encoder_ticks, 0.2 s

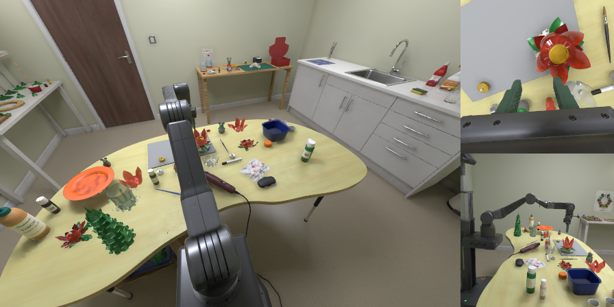R joints -9 69 20 0 91 16, 809 56 197, 0 0 -100, -12 -99 0, 49. Torso joints 448. Base. Camera -84 -17 738, 73 -15 -66, -20 -98 0
1943,2838,2273,2048,3081,2230,49,448,0,0,2048

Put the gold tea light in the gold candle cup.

1900,2819,2321,2049,3052,2273,49,448,0,0,2048
